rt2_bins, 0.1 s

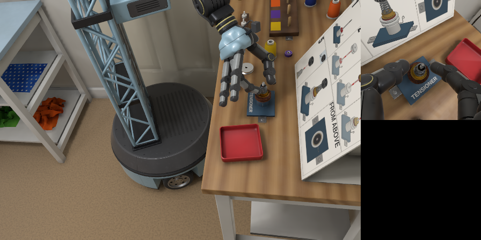R 339 -559 85, 27 -72 -64, -89 -44 13, 35, tips 0 -32 175, 30 124 158, 0 26 177, -30 124 157. Camera 74 -1185 767, 1 65 -76, 96 -22 -17

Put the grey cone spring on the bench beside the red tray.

0 128 128 128 128 128 128 203 128 129 128 128 127 129 128 125 127 128 127 128
